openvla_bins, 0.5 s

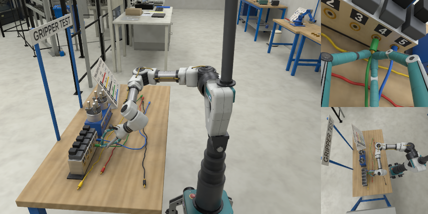R -321 208 1370, -73 49 47, 17 -54 82, 2, tips 0 -15 198, 3 0 197, -4 2 198. Base. Camera 917, 1 -87 -49

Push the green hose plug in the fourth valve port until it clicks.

129 128 127 128 124 131 10 128 130 127 126 127 127 129 127 127 128 128 128
